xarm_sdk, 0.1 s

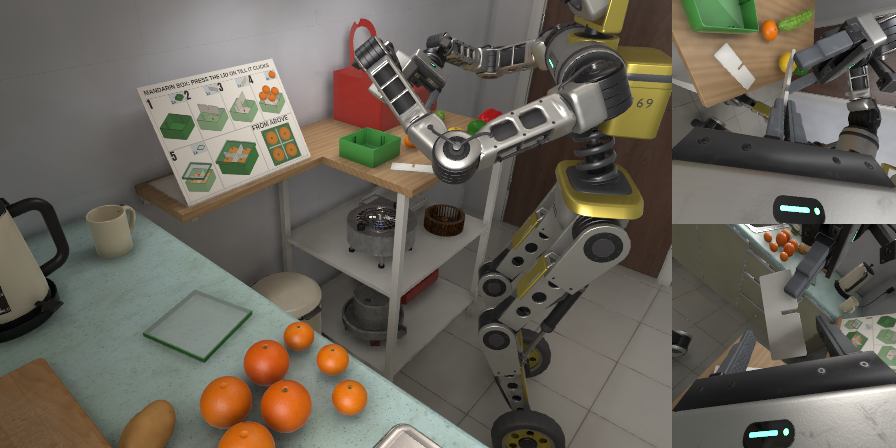R 422 -33 256, 21 87 -45, 77 14 63, 85. L 427 32 275, -33 -73 -60, -54 -37 75, 4. Base. Camera 309 1245 632, 21 -83 -51, -97 -24 0
right.set_servo_cartesian([422.0, -32.7, 255.8, 125.7, -39.5, 141.8])
right.set_gripper_position(655)
left.set_servo_cartesian([427.3, 31.5, 274.9, 128.6, -15.9, -36.6])
left.set_gripper_position(30)
base.move(0.0, 0.0, 0.0)

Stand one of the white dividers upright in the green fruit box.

right.set_servo_cartesian([419.3, -42.6, 261.3, 125.6, -39.6, 141.8])
left.set_servo_cartesian([427.5, 31.2, 275.2, 128.5, -15.9, -36.6])
left.set_gripper_position(3)
